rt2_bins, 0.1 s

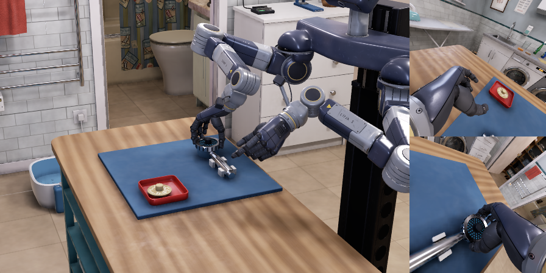R 456 -186 54, 0 1 -100, 38 -92 -1, 68, tips 9 6 124, 23 90 125, 5 90 125, -12 83 122, -27 85 110. L 551 67 148, 54 -62 -57, -76 -65 -1, 41, tips 15 -8 124, 16 -86 125, 7 -44 74, -10 -40 66, -21 -39 60. Base. Camera 1536 1210 817, -56 -73 -39, -80 61 1

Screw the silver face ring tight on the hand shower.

0 128 129 128 126 128 116 113 128 128 128 128 128 128 128 128 128 128 128 128 128 128 128 128 128 128 128 128 128 146 128 128 128 128 128 128 128 128 128 128 128 128 128 128 128 128 128 128
